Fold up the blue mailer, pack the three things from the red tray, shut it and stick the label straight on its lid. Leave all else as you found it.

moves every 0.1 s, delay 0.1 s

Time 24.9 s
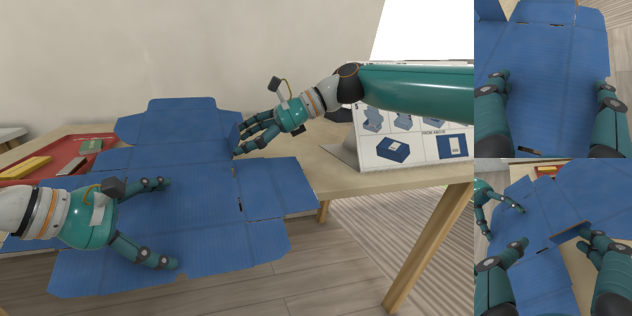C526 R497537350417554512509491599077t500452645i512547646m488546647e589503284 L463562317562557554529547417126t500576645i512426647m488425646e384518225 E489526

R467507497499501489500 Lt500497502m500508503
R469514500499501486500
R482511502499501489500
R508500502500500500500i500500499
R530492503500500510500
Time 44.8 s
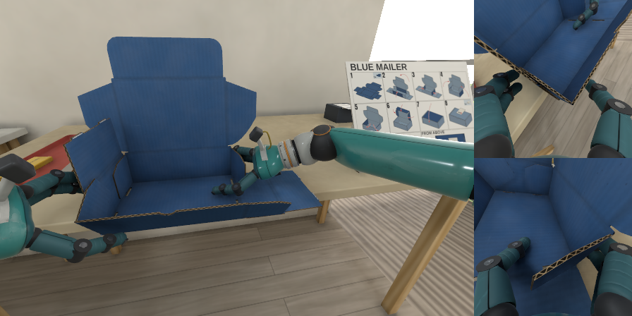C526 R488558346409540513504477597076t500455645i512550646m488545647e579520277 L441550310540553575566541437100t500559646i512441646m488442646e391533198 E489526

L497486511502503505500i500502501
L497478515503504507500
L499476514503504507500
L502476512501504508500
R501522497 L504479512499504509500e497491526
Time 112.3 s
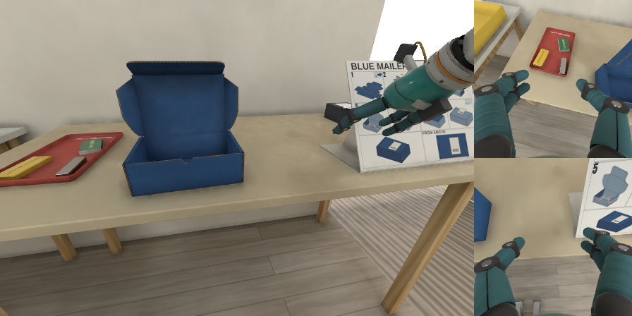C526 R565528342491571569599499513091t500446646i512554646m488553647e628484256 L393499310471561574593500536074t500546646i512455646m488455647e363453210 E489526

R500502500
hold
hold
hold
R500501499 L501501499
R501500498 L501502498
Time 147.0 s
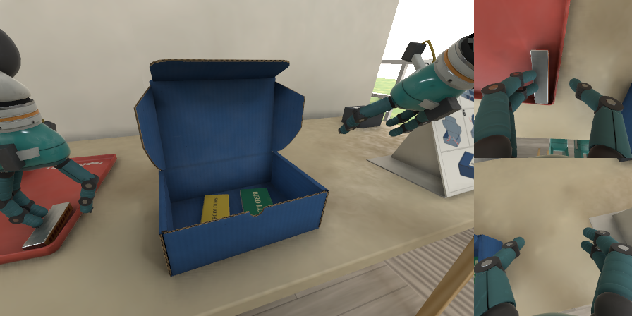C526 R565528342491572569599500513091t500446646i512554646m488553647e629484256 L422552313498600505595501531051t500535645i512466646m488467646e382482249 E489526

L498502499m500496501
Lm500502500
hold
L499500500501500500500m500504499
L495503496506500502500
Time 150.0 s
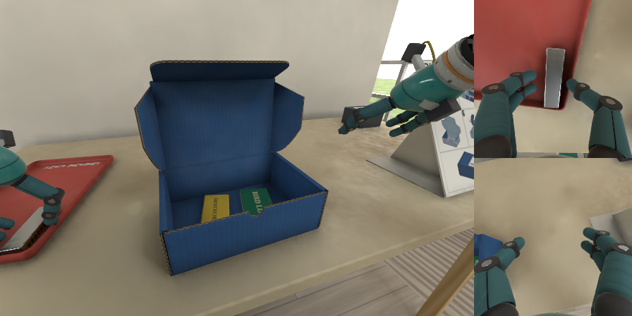C526 R565528342491572569599500513091t500446646i512554646m488553647e629484256 L411555308495598518595499531047t500530643i512466646m488466647e373481238 E489526

Lt500507503
L499507500t500507503
L498502500499502502500t500508503
L498497501499505502500t500509503
L499492502499507502500t500508502
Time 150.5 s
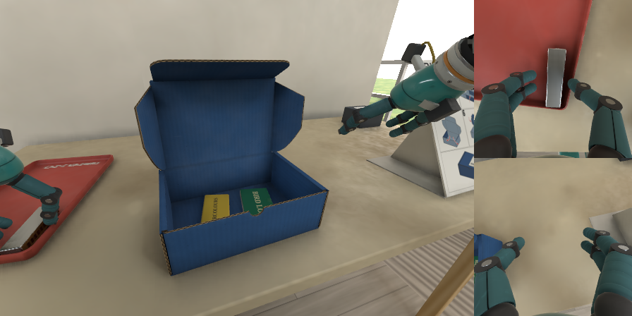C526 R565528342491572569599500513091t500446646i512554646m488553647e629484256 L411554308495598517596500527052t500535646i512466646m488466647e373480238 E489526

L499488505499507501500t500506501
L491490516500504501500t500499499
L483496528t500496499
L480501534
L481501533
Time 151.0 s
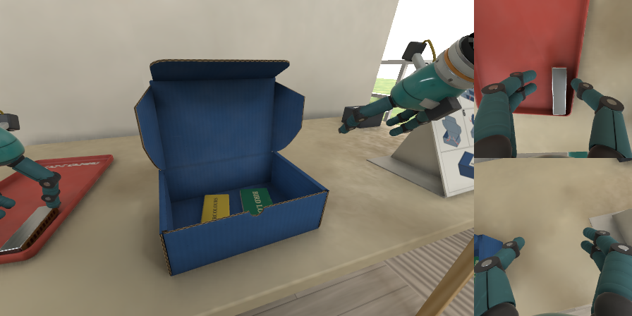C526 R565528342491572569599500513091t500446646i512554646m488553647e629484256 L405550318495598517598501521053t500536646i512466646m488466647e376479243 E489526

L488500521
L496500507
hold
hold
L500506499
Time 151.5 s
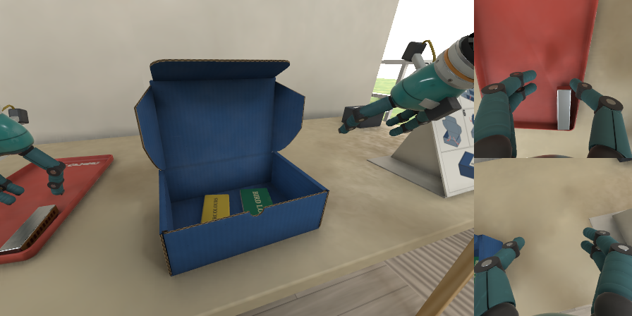C526 R565528342491572569599500513091t500446646i512554646m488553647e629484256 L402550324495598517598501521053t500536646i512466646m488466647e378479245 E489526

L500512499
L500514500
L500513500
L501508500
L502504500
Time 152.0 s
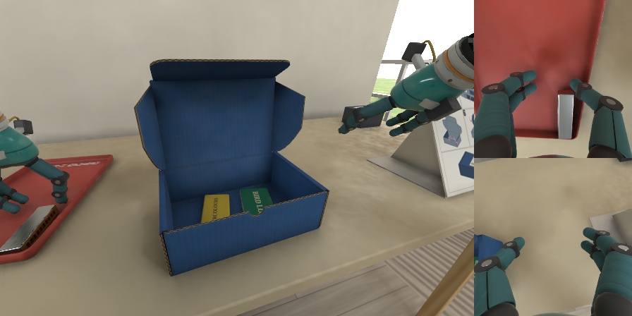C526 R565528342491572569599500513091t500446646i512554646m488553647e629484256 L402556324495598517598501521053t500536646i512466646m488466647e379482246 E489526

L504500501
L507500502
L508500502
L508501502
L509501502
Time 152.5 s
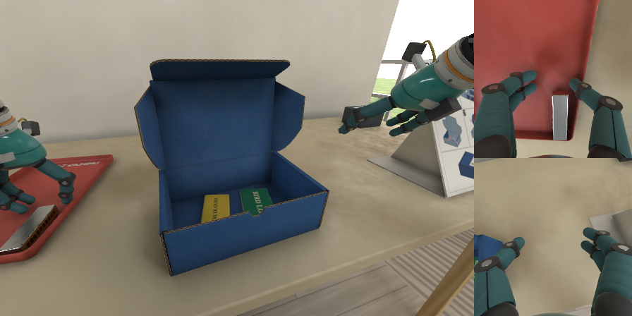C526 R565528342491572569599500513091t500446646i512554646m488553647e629484256 L405556324495598517598501521051t500534646i512466646m488466647e380483247 E489526

L509501502t500501500
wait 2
Lt500502500
hold
L501500499t500503500
L502500493500499500500
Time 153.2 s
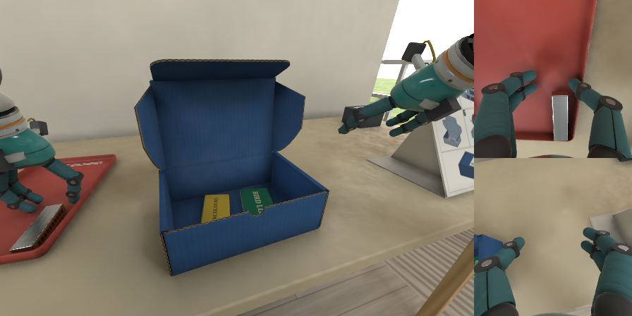C526 R565528342491572569599500513091t500446646i512554646m488553647e629484256 L407556325495598517598501521051t500534645i512466646m488466647e381483248 E489526

L503500487500498500500
L503500485500498500500
L504500485t500502500
L503500484500499500500
L502501484
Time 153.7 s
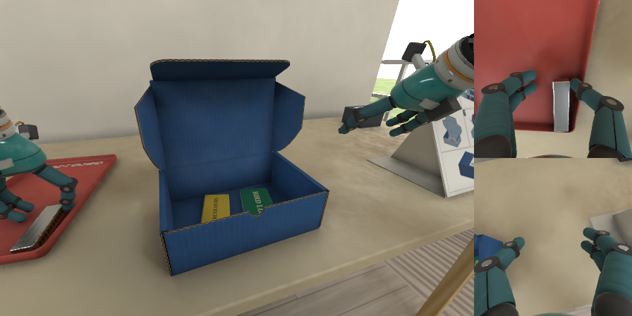C526 R565528342491572569599500513091t500446646i512554646m488553647e629484256 L409556317494598517597501524053t500536645i512466646m488466647e377482243 E489526

L501501484499499500500t500501500
L501501484499498499500
L501501484500498499500t500499500
L502501485500498500500t500498500
L502501491500498500500
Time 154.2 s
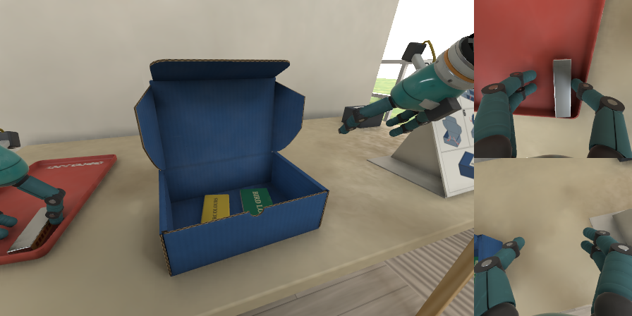C526 R565528342491572569599500513091t500446646i512554646m488553647e629484256 L410556309494598517596501527053t500536645i512466646m488466646e374481238 E489526

L501501497
hold
hold
Lt500495500i500505500m500505500
hold
Lt500495500
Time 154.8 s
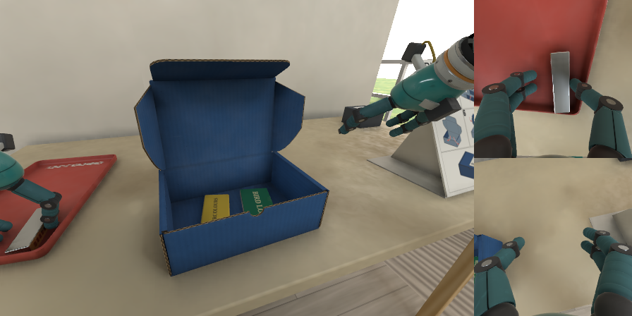C526 R565528342491572569599500513091t500446646i512554646m488553647e629484256 L410556308494598517596501528047t500533646i512469646m488468646e373481238 E489526

Lt500495500i500504500m500505500
Lt500495500i500504500
Lt500495500i500504500m500505500
Lt500495500i500504500m500505500
Lt500495500i500504500
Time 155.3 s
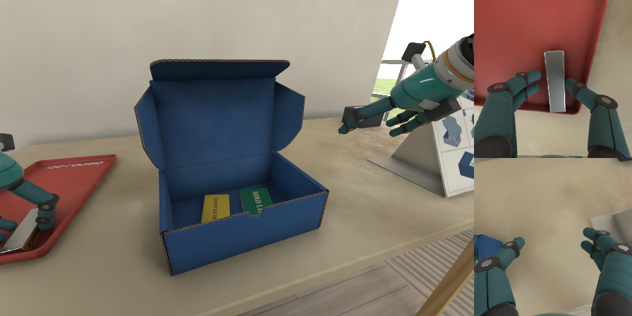C526 R565528342491572569599500513091t500446646i512554646m488553647e629484256 L410556308494598517596501528036t500526646i512475646m488471646e373481238 E489526

Lt500495500i500504500m500505500
Lt500495500i500504500
Lt500495500i500504500m500504500
Lt500500499i500499500m500504500
Lm500504500
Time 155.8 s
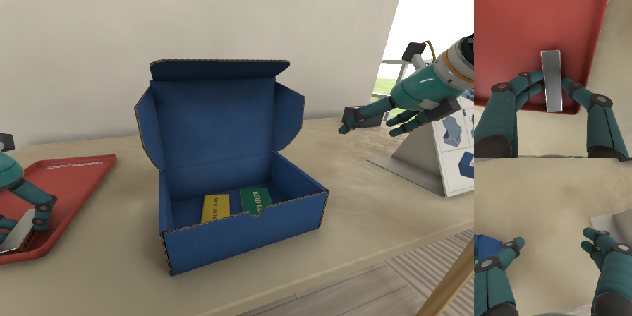C526 R565528342491572569599500513091t500446646i512554646m488553647e629484256 L410556308494598517596501528028t500521646i512477647m488476646e373481238 E489526

Lm500504500
Lm500504500
Lt500501500m500504500
Lm500504500
Lm500504500
Lm500504500
Lm500500501
Lt500495499i500504499m500503499
Lt500490497i500508498m500507498
Lt500488496i500510497m500509497
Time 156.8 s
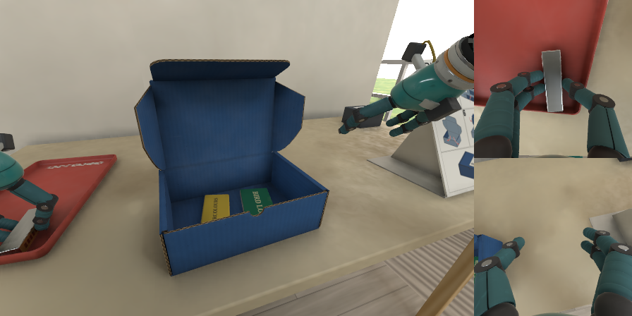C526 R565528342491572569599500513091t500446646i512554646m488553647e629484256 L410556308494598517596501528024t500521645i512478646m488481646e373481238 E489526

hold
L501491499t500489497i500509498m500510497
L503474496t500493498i500506499m500507498
L510460492500501500500
L521455486499503500500e498476501
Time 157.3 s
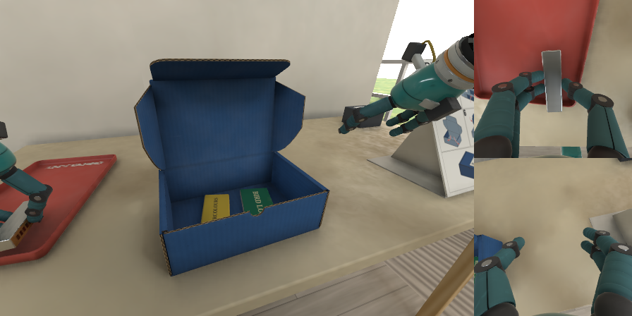C526 R565528342491572569599500513091t500446646i512554646m488553647e629484256 L412547306494598517596501527023t500520645i512479646m488482646e372477237 E489526

L535459482498505499500
L548469479496507499500t500491497i500507498m500508498
L557479479496508499500t500490496i500508497
L559482480497508499500t500489496i500509497m500509497
L561484483499508500500m500510497
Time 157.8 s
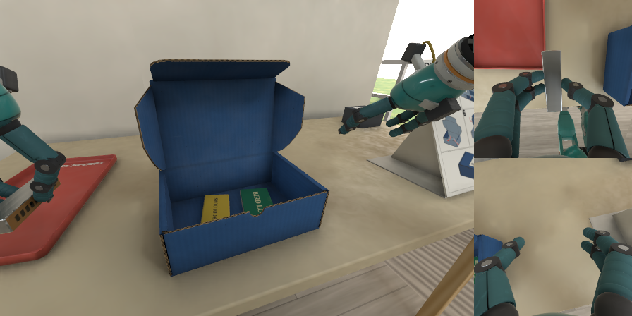C526 R565528342491572569599500513091t500446646i512554646m488553647e629484256 L438531295498599513599500515022t500520645i512479646m488482646e377471246 E489526

L561487489501508500500
L561491497504507500500
L561494504506506500500
L560496511509506499500t500491497i500508498m500508497e545501533
L558498516511505499500t500493498i500506499m500507498e546500529
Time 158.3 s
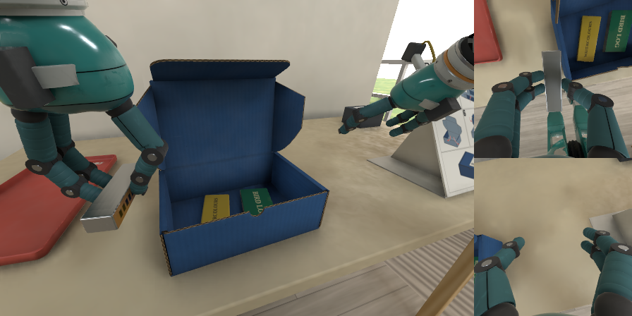C526 R565528342491572569599499513091t500446646i512554646m488553647e629484256 L471526295500597522600500502022t500520645i512479646m488482646e399473265 E489526

L557500519513505500500t500492498
L557502520514505500500t500490497i500508498m500508498
L554503523513503499500t500489496i500509497m500509497
L550506527513501499500t500488496m500510497
L539513532510498500500i500510497
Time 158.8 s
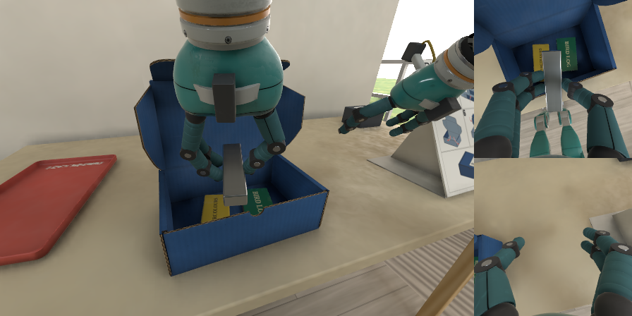C526 R565528342491572569599499513091t500446646i512554646m488553647e629484256 L500527307502590544600500496022t500520645i512480646m488482647e425474276 E489526

L524522536505494500500
L511531533499493499500
L503538524492494499500
L499538517487496499500
L497534512484498499500
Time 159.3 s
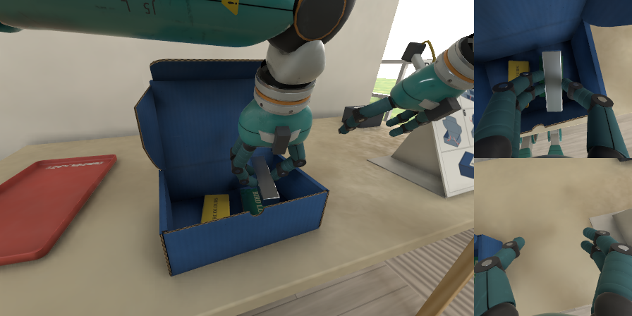C526 R565528342491572569599500513091t500446646i512554646m488553647e629484256 L507543322497593538600501506022t500520645i512480646m488482647e439482276 E489526

L497528509485498499500
L498520506489498499500
L499512503494498499500
L499505501
L499501500
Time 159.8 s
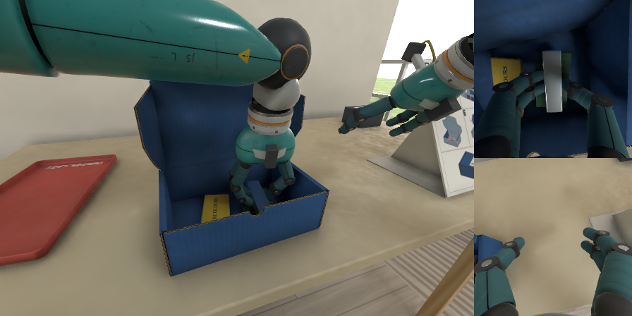C526 R565528342491572569599500513091t500446646i512554646m488553647e629484256 L507553324498598521600501509022t500520645i512480646m488482646e444486275 E489526

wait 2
L500501500t500494498i500505499m500505499
Lt500499500i500500501m500500501
Lt500501500i500498500m500498500
Lt500502500i500497500m500497500
Lt500503499i500496499m500495500
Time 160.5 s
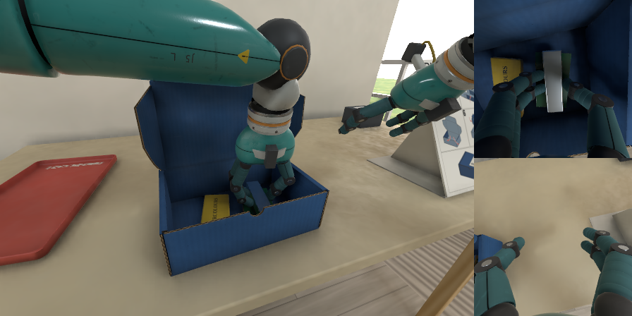C526 R565528342491572569599500513091t500446646i512554646m488553647e629484256 L507553324498598521600501509026t500523645i512478647m488481646e444486275 E489526

Lt500507500i500494500m500490501
Lm500489501
Lt500504500m500488500
Lt500501500m500490500
Lm500492500
